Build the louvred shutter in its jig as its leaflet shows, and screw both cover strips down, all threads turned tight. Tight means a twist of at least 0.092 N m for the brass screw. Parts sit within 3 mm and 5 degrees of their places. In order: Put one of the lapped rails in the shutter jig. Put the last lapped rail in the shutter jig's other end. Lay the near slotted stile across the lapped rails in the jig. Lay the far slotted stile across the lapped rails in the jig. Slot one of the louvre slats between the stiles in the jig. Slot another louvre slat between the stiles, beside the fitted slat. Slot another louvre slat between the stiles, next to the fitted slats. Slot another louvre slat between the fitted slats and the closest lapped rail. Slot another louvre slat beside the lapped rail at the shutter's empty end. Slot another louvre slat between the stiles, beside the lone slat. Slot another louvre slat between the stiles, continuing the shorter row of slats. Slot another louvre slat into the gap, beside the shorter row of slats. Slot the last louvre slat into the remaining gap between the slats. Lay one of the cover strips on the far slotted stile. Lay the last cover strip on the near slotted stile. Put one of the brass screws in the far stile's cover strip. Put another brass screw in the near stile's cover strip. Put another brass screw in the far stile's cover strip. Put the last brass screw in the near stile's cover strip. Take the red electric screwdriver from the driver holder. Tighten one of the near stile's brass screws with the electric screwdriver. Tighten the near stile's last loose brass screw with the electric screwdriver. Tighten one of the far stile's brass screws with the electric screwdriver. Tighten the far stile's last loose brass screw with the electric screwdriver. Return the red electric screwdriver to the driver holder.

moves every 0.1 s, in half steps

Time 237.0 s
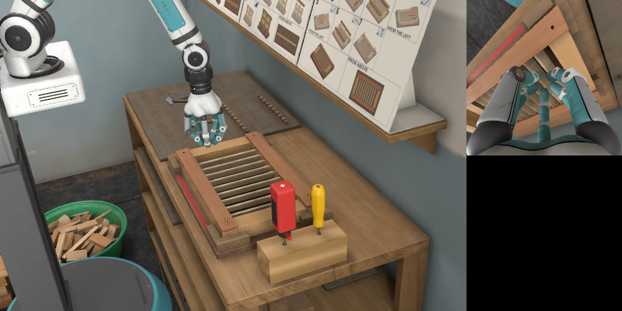C530 R467688604502600497594499534023t500481646i518494646m511515646r489516646l482494646e415537607

R486498626
R486498626
R488498626
R488496626504500501500
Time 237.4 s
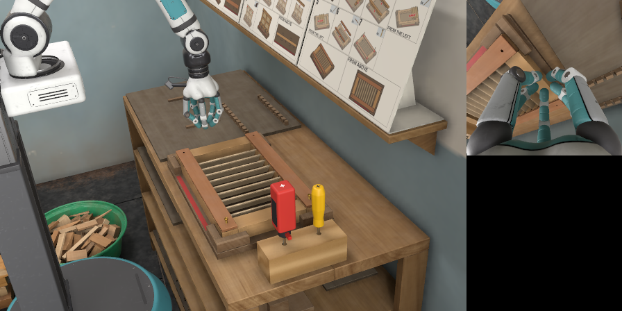C530 R464688632502600497594499534023t500481646i518494646m511515646r489516646l482494646e414537622

R488496626
R488498626
R489498628
R489498628
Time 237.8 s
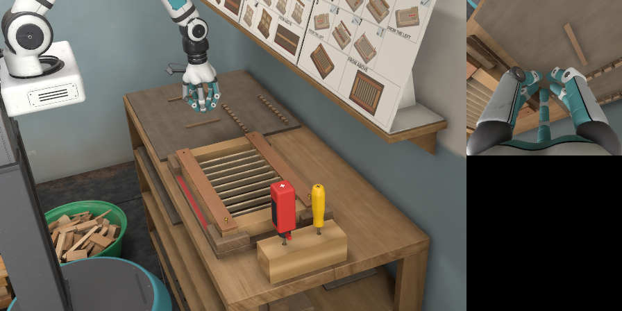C530 R461688659502600498594499534023t500481646i518494646m511515646r489516646l482494646e411539636

R488498626
R488496624
R488496624
R488496626
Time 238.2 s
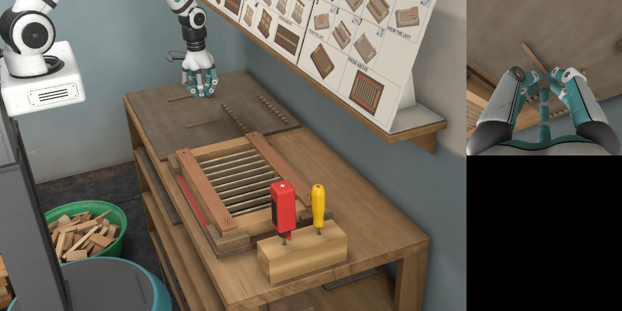C530 R459687686502600498594499534023t500481646i518494646m511515646r489516646l482494646e409544649

R488498626502500501500
R488498624
R488496624
R488496624
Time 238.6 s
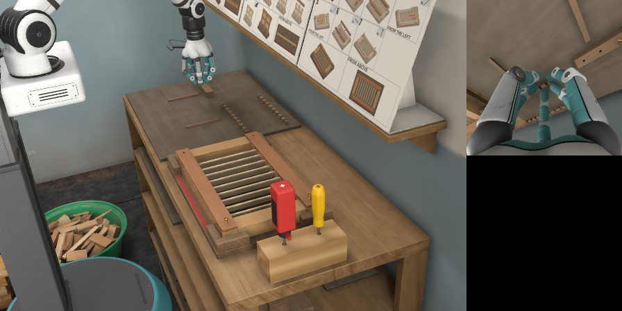C530 R457687713501600499594500534023t500481646i518494646m511515646r489516646l482494646e406552662

R488496624
R488498624
R489504620
R490514609504498501500
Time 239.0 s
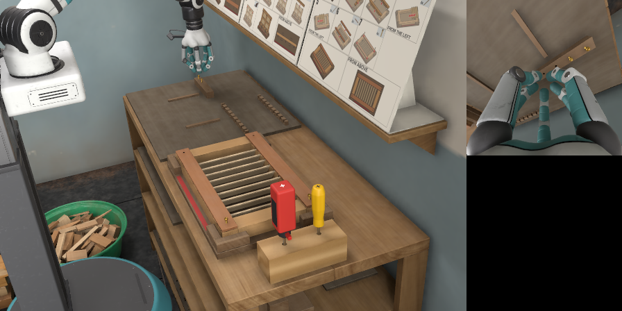C530 R454687740501600498594500534023t500481646i518494646m511515646r489516646l482494646e404565674

R492532582
R494548553502500500500
R496544526
R498528509
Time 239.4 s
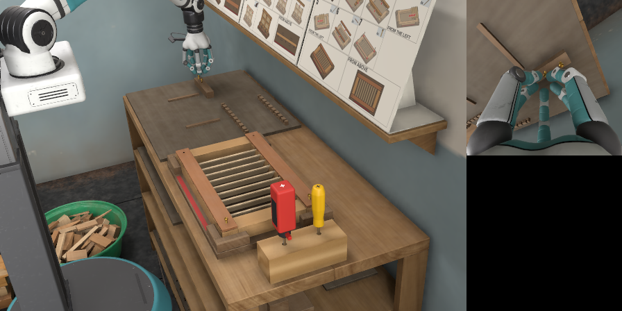C530 R453696754500600499594500535023t500481646i518494646m511515646r489516646l482494646e404581681

R500510498
hold
hold
hold
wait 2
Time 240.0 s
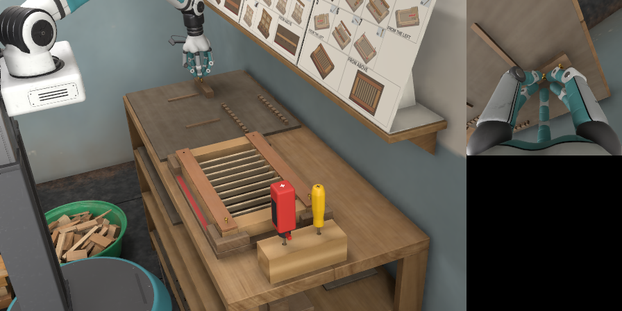C530 R453698754500600500594500535023t500481646i518494646m511515646r489516646l482494646e404582681

R501496496
R501496494
hold
hold
hold
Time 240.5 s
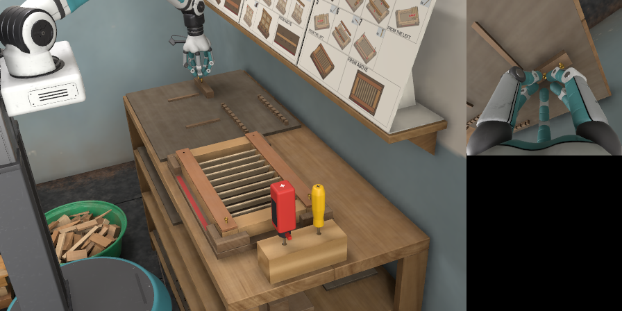C530 R453698753500600500594500535023t500481646i518494646m511515646r489516646l482494646e404581681

R500506498
R500514498
R500524498
R500524500
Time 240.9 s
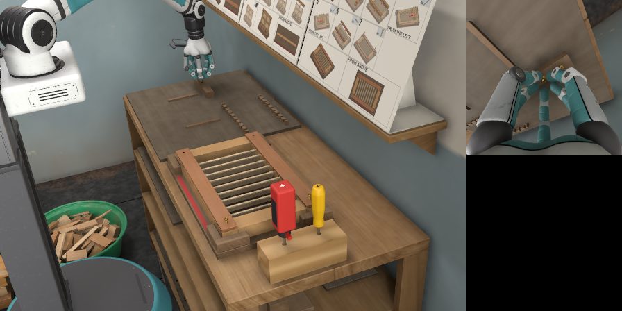C530 R453702754500600500594500535023t500481646i518494646m511515646r489516646l482494646e405584681

R500520498
R500512498
hold
hold
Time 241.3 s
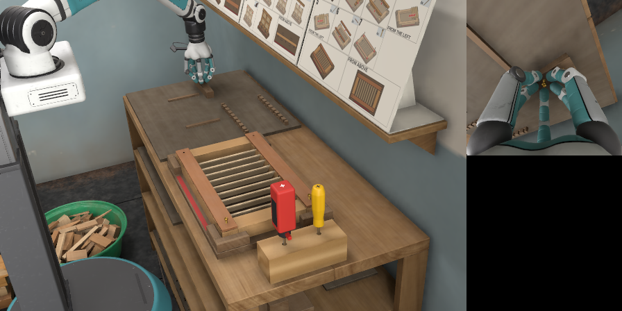C530 R453704754500600500594500535023t500481646i518494646m511515646r489516646l482494646e405587682

hold
Rt500503500i497501500m498498500r502497500l503501500
Rt500504500i496501500m498497500r503496500l504501500
Rt500504500i495501500r503496500
Rt500504500i495501500m497496500r503496500l504501500
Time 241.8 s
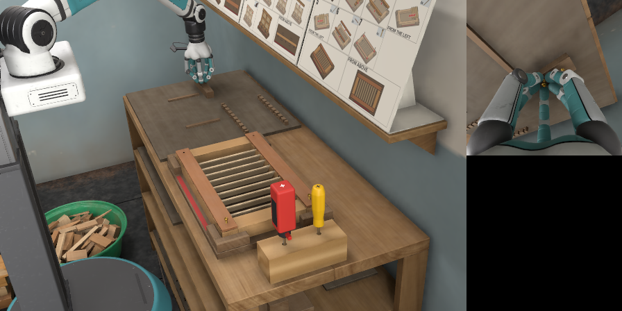C530 R453704754500600500594500535015t500484646i514495647m509513646r491512647l485495646e405587682

Rt500504500i495502500r503496500l504502500
Rt500504500i495502500m497496500r503496500l504502500
Rt500505500i495502500m497496500r503495500l505502500
Rt500505500i494502500m497496500r504495500l505502500
